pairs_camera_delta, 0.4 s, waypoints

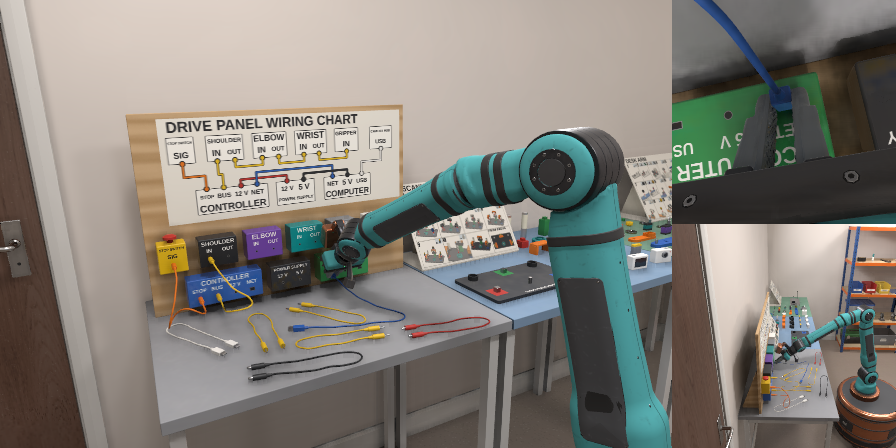R -10 143 1319, -29 47 83, -91 13 -39, 14. Camera 517, -4 -97 -24

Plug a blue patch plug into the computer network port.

position x=+1 y=+1 z=-1 rotation rx=-0.1 ry=+0.0 rz=-0.1 grip=+15
